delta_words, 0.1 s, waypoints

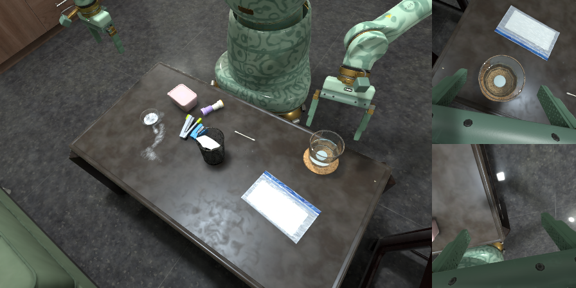R -438 568 788, 0 100 0, -81 0 59, 110. L 236 604 404, -25 82 -52, -90 1 44, 110. Camera 744, -10 84 53, 99 11 0

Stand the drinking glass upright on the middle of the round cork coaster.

R down 1 tipaway 0 L right 2 up 16 away 5 tipaway 0
